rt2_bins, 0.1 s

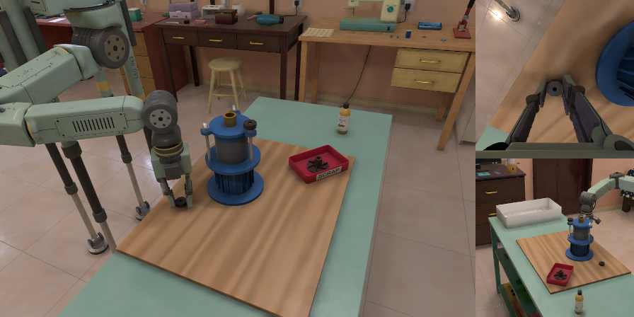R 577 -87 32, 0 0 -100, 61 79 0, 27. Base. Camera 1096 -421 572, -56 59 -58, 76 65 -6

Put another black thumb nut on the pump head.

0 128 128 132 128 128 130 255 128 128 128
